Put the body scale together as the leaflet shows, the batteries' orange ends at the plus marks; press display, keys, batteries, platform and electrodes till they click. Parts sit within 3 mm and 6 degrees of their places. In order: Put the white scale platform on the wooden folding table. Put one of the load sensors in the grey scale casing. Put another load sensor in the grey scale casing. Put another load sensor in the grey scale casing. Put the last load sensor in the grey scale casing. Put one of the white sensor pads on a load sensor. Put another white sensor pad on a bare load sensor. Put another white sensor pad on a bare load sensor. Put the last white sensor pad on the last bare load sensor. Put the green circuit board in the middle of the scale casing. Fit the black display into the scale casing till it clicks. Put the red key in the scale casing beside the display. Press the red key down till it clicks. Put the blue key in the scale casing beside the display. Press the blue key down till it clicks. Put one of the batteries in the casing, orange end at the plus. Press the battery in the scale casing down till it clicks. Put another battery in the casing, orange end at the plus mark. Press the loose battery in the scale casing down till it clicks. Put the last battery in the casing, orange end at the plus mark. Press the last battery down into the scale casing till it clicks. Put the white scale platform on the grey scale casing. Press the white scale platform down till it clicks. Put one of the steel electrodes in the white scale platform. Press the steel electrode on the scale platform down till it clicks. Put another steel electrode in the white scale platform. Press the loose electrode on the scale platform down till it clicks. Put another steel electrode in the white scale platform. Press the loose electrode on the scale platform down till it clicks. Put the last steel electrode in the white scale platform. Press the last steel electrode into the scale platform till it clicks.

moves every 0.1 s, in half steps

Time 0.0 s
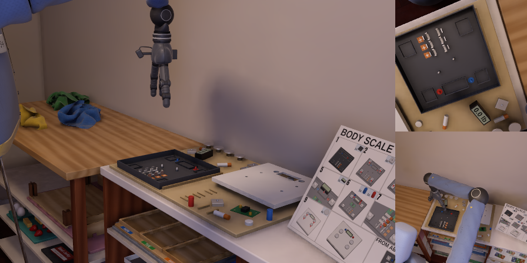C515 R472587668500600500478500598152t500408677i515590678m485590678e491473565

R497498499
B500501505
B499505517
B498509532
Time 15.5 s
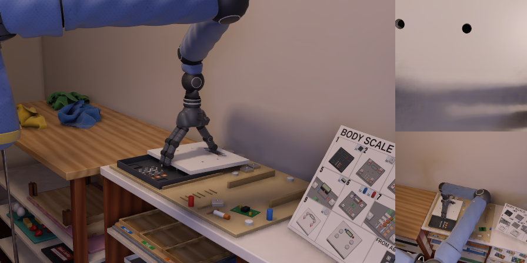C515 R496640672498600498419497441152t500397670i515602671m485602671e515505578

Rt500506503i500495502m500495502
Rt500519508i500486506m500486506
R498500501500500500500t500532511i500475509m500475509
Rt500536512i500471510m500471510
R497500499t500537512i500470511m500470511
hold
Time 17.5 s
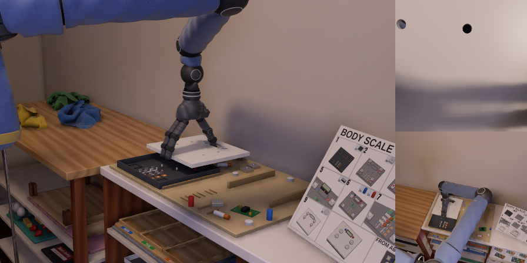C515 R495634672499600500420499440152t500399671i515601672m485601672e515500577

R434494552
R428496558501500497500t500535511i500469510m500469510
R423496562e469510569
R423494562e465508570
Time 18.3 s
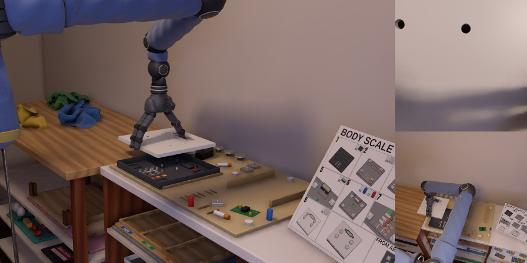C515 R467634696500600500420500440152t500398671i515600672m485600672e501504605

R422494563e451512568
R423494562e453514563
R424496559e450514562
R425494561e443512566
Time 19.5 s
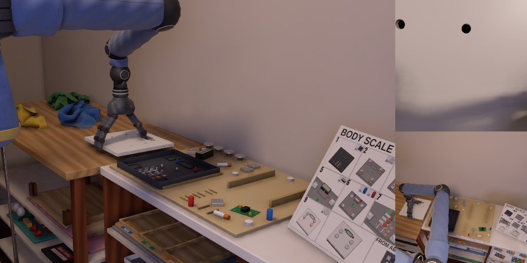C515 R429644728500600499420500439152t500398671i515600672m485600672e471516638

R498518496
R497516499t500527510i500478508m500478508
Rt500509504i500493503m500493503
R497500499500500500500t500499500i500501500m500501500
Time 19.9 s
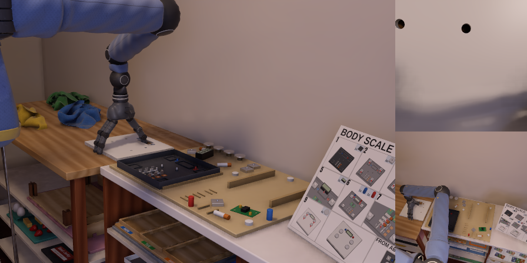C515 R429648728500600500420500439152t500398670i515601672m485601672e471518638

Rt500498499i500502499m500502499
Rt500498498i500503497m500503497
Rt500497498i500504497m500504497
Rt500493494i500507494m500507494
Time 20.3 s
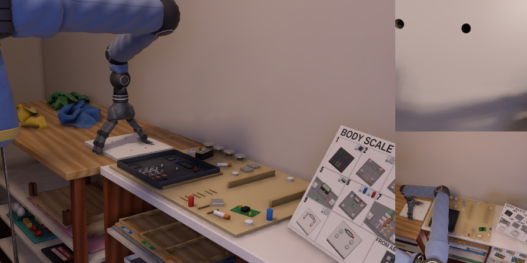C515 R429649728500600500420500439152t500394668i515604669m485604669e471519638

Rt500495496i500505496m500506496
Ri500502498m500502498
Rt500501500
R499492498
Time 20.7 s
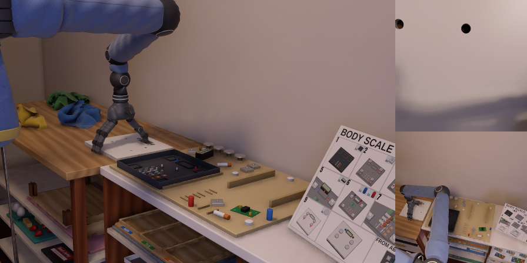C515 R429649728500600500420500439152t500390665i515608666m485608666e471519638

R499466498
R500438500
R498432501
R496444497e504464498
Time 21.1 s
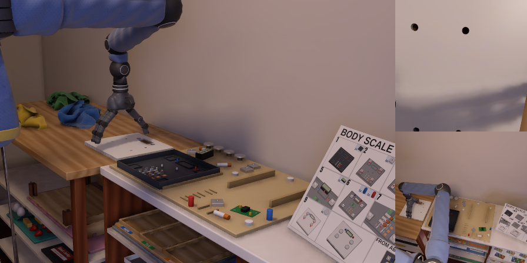C515 R429638728500600500420500439152t500391665i515608666m485608666e472513637

R497466499
R499488498
hold
hold
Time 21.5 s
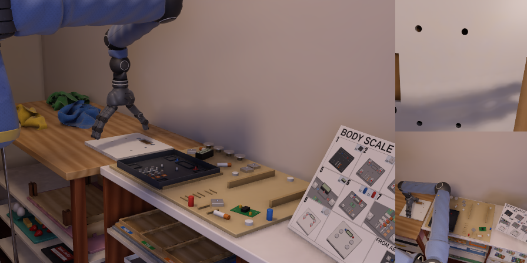C515 R429635728500600500420500440152t500391665i515608666m485608666e472509637

hold
R497498499
Rt500500501i500499501m500499501
Rt500504504i500495504m500495504
Rt500511508i500489508m500489508
Rt500515510i500485510m500485510
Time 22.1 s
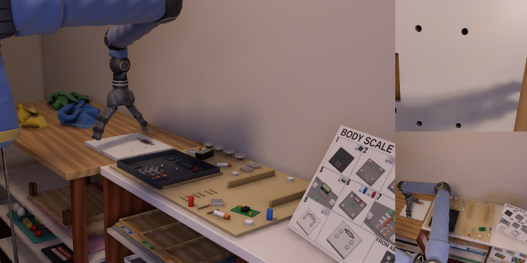C515 R429635728500600500420500440152t500395668i515604669m485604670e472509637

Rt500513508i500486509m500487509
hold
hold
Rm500498501
Rm500499500
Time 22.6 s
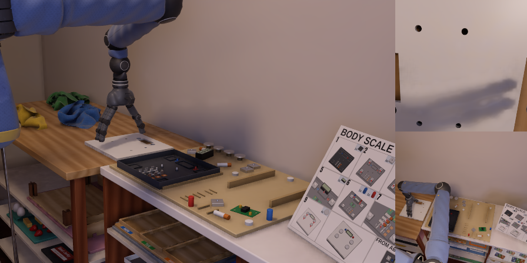C515 R429635728500600500420500439152t500408677i515591678m485591678e472509637

R504484498500498500500
R509460496500496500500
R535454490500488500500t500508500i500492500m500492500
R572474478500476500500t500512500i500488500m500488500
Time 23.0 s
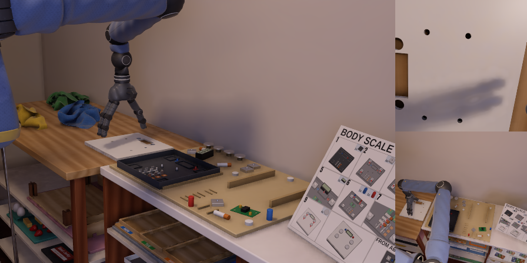C515 R432629727500600500423500436152t500410677i515588678m485589678e475505635

R597492470498468501500t500511500i500489500m500489500
R607498468498466501500t500509499i500490499m500490499
R603498470498468501500t500507500i500489500m500490500e540482458
R603498470500468500500t500507500i500489500m500489500e536480460
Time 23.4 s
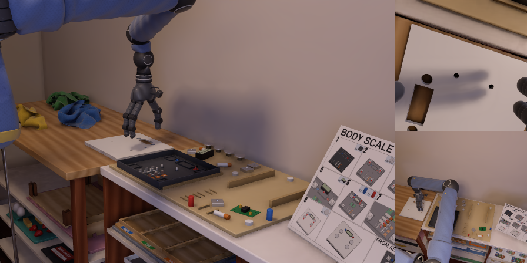C515 R454629721500600499441499420126t500424677i515573678m485573678e484500625

R601496470500466500500t500506500i500488500m500489500e530480465
R603496470498466501500t500507500i500489500m500489500
R604498471497466499500t500507500i500489500m500489500
R604498471499466498500t500508500i500488500m500489500
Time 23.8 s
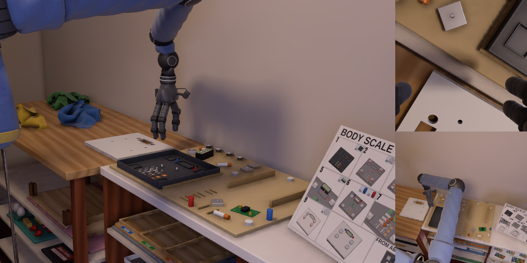C515 R477628714499600498463498407105t500432677i515559678m485560678e490496617

R600506471500468500500t500508500i500488500m500489500
R595520471500470500500t500509500i500488497m500488498
R568534480500478500500t500509499i500488490m500488492
R533540490500488500500t500509500i500488485m500488487
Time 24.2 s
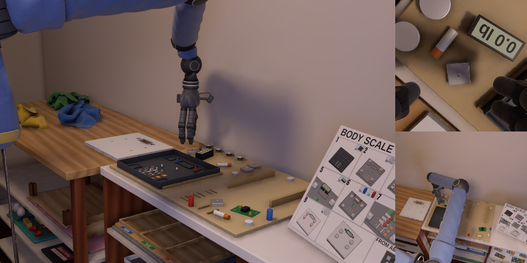C515 R496633709499600498483497401079t500442677i515544675m485545676e494496612

R508532498t500509500i500489485m500488484
R498514501t500512494i500497493m500490489
Rt500512489i500497496m500496494
Rt500512485i500497498m500498498
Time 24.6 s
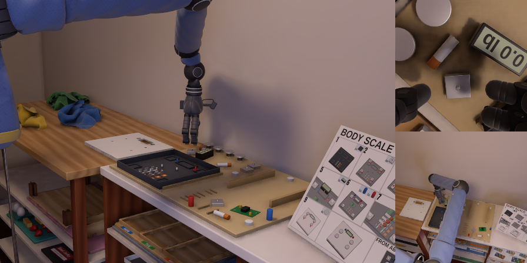C515 R497637708499600498485497401057t500454674i515534662m485533661e495499613

Rt500511487m500499500
Rt500510497i500497498m500494499
Rt500497503i500499500m500499500
Rt500498499
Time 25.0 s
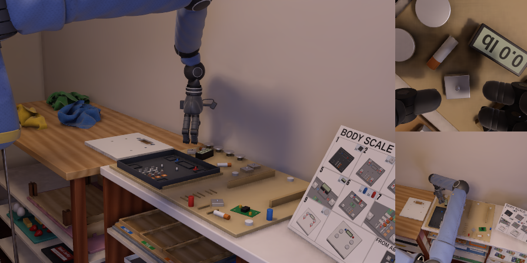C515 R498637708499600498485498401040t500467663i515531659m485529660e495499613

Rt500500496
R496502500t500504496
R496516502t500506498i500495499m500495499
R497530504t500501499i500500501m500501500
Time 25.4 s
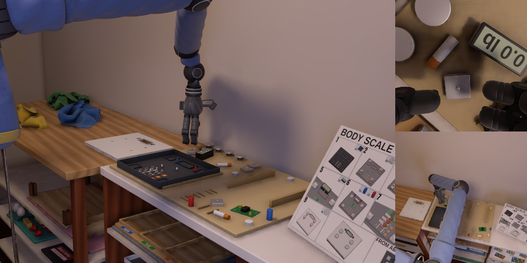C515 R497639708499600498485498401039t500468659i515530660m485530660e494500613

R497532504
R496526502i500502501
R496518500i500501500
R497514499
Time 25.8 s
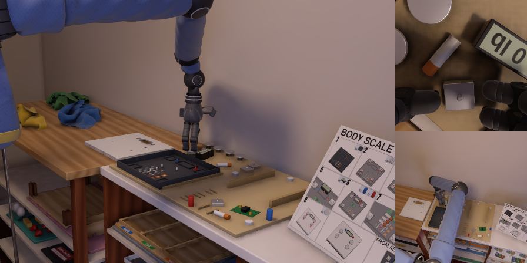C515 R497645709499600497485497401040t500467658i515531660m485531660e494504615

hold
hold
R496498502t500502501i500498500m500499501
Rt500511501i500490500m500491501
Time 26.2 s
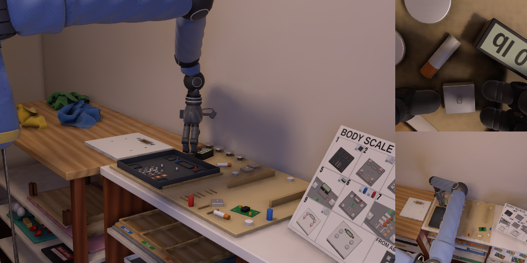C515 R497646709499600498485498401039t500468659i515530660m485531660e494505615

Rt500513500i500488499m500488500
Ri500488500m500488500
Rt500496499i500500499m500500499
Rt500499497i500499498m500499498
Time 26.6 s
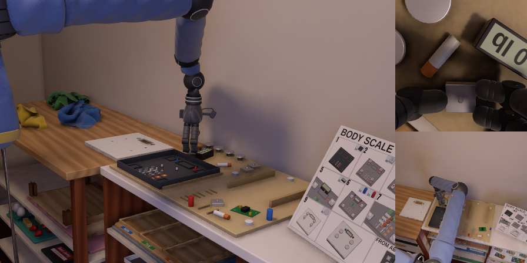C515 R497646709499600498485498401026t500474659i515523661m485523661e494505615

Rt500501497i500499498m500499498
Rt500504498i500496499m500496499
Rt500504499i500495499
Rt500505499
Rt500505498m500496498
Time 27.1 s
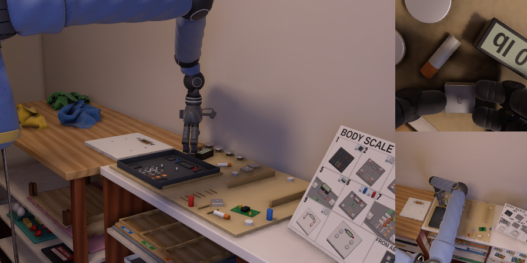C515 R497646709499600498485498401026t500474659i515522660m485523660e494505615

hold
R497488499e493494508
R497472499
R488450488501512497500
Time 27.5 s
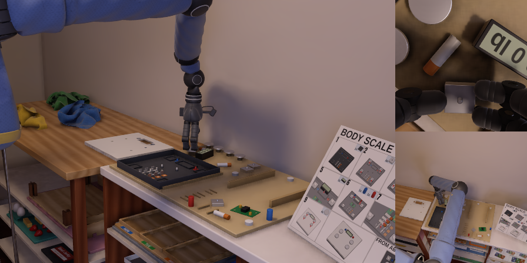C515 R497643709499600498484498401026t500474659i515522660m485523660e493503615

R474436470504526494500
R459450449507546492500
R444478432512564492500e555522422
R438496423514572493500e560552413
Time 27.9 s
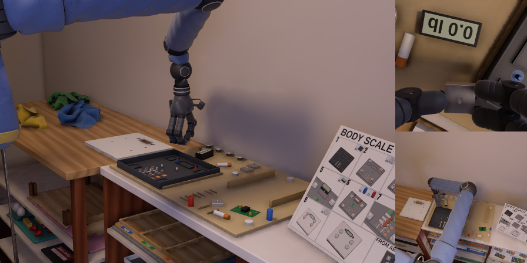C515 R488635697506600504449507414026t500474659i515522660m485523660e503499601

R438500423514574493500
R448506439513560494500
R465516464508536498500
R483518484503516501500
